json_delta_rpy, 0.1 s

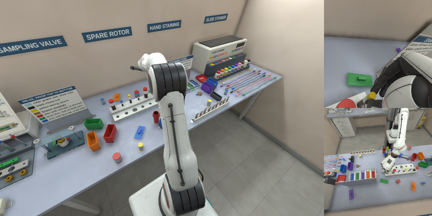R 744 -262 122, 0 1 -100, 63 -77 -1, 17, tips 31 51 178, 31 85 177, 6 95 178, -14 57 94, -31 55 84. Base. Head -32 45. Camera 12 113 702, 60 -37 -71, -52 -85 0

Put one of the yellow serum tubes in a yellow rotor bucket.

{"arm": {"grip": 0.02}}
